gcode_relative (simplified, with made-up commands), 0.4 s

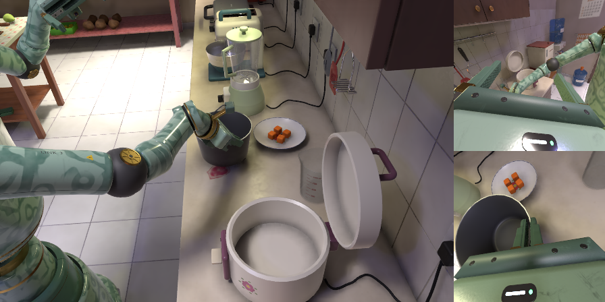R 685 -12 841, 70 9 -71, 5 -100 -8, 7. L 380 147 1240, 26 -96 -7, -91 -22 -35, 110. Camera 312 -751 1498, 32 70 -64, 89 -45 -5

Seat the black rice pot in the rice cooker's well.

T1 G91 G1 X0.2 Y0.6 Z39.6 A2.5 B0.1 C0.0 S0.0
